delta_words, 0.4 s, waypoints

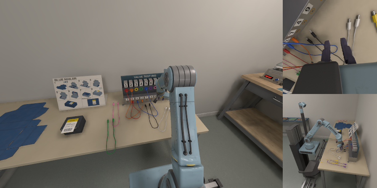R 162 546 646, 9 95 30, 94 2 -33, 26. Base. Camera 671, 0 61 79, 100 0 0

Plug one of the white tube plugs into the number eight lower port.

R right 92 down 73 near 17 tipnear 3 cw 11 B500500500
